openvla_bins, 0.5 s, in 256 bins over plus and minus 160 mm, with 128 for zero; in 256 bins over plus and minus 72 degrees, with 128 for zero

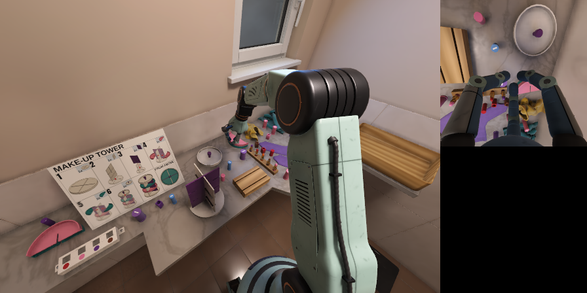R 66 -34 760, -18 63 75, -14 -77 62, 15, tips 0 -16 147, 13 8 147, -13 8 146. Base. Head -14 44. Camera 685, 0 -72 -70

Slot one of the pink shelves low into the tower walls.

169 102 214 134 142 148 27 128 128 128 128 128 128 128 128 128 128 128 128 128 128
